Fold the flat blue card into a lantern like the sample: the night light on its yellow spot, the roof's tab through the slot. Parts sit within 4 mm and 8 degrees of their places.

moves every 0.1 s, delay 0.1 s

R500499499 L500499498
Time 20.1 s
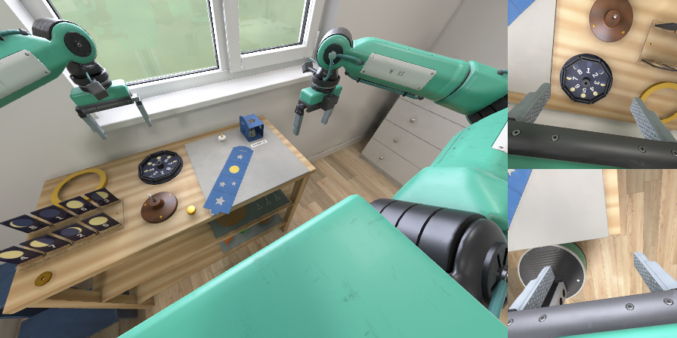C550 R550584362500600499587500550110e634543325 L410577349499600500413500450110e374537264

B498496494
B493486479
L502499499 B488475462
B484468452
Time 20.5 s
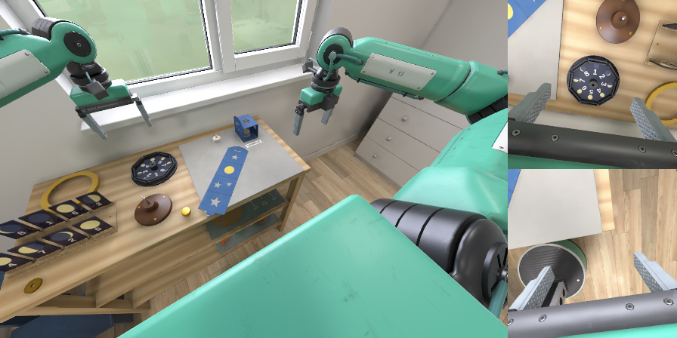C550 R551584362501600499587500550110e633543327 L410578349500600500413500450110e374537262

B483467451
B487474461
B493486479
R492497497
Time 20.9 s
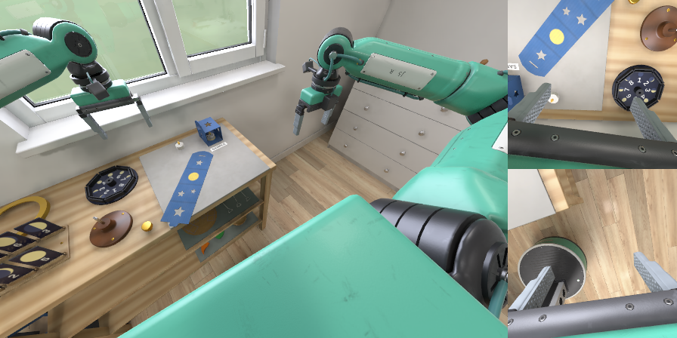C550 R549585362499600499587502550110e630543325 L409577349498600500413499451110e370537262

hold
hold
hold
hold
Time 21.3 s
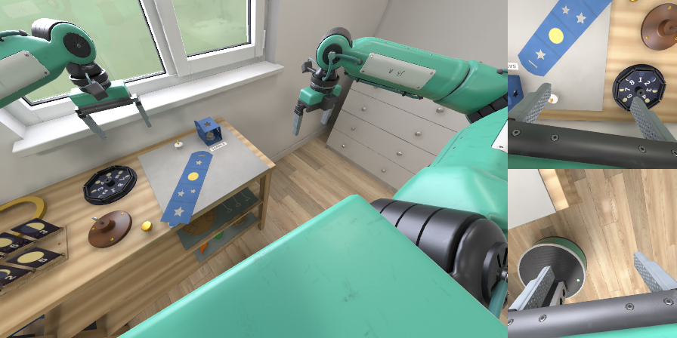C550 R550584362500600499587500550110e635543325 L409578349500600500413500450110e375537264

hold
hold
hold
hold
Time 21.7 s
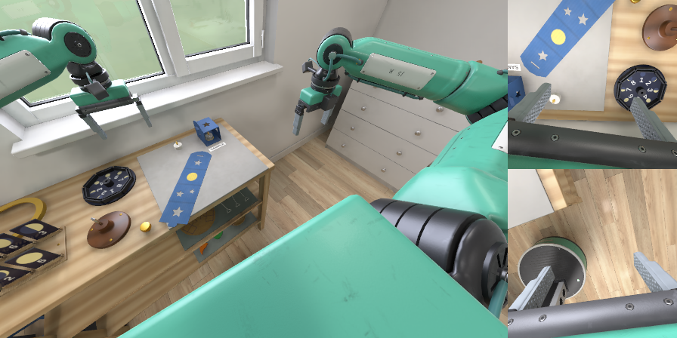C550 R550584362500600499587501550110e634543325 L409577349499600500413500450110e374537264

L501503504500492495497
L502508511500483489493
L502513515500477485500
L502514517500474483495
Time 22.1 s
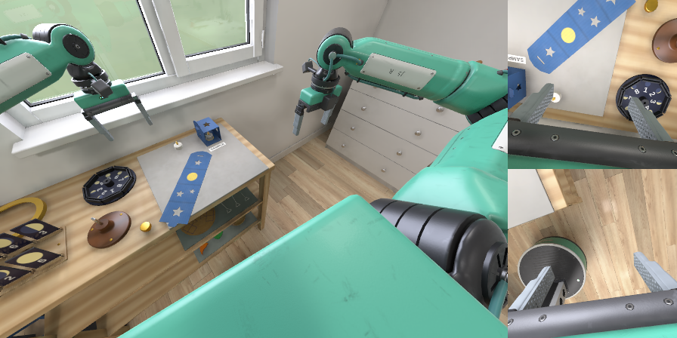C550 R550584362500600499587501550110e634543325 L410580353510600501423508437103e374540265

L502513518500473483500
L502512519500473483496e500518503
L502512520500473482500e499518501
L501513520500473482495
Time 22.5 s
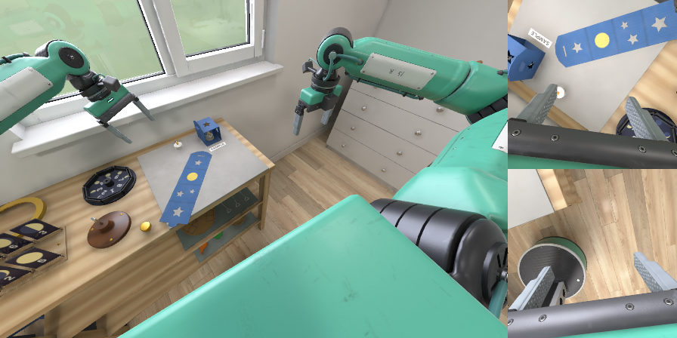C550 R550584362500600499587501550110e634543325 L411586361533594509458524412094e374548266

L500514520500473483500
L500514520500473483495
L500515520500473483500
L500516521500473483495
